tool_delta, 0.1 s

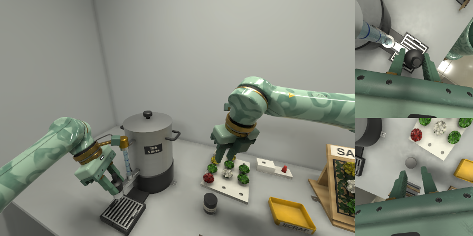R 146 280 348, -7 97 25, 97 0 26, 30. L -193 369 323, 44 90 -1, -2 0 -100, 35. Base. Head -20 23. Camera 1270, 0 39 92, 100 0 0

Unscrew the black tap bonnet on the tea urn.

R500500500 L500501499526499446489 B500500500 E501500
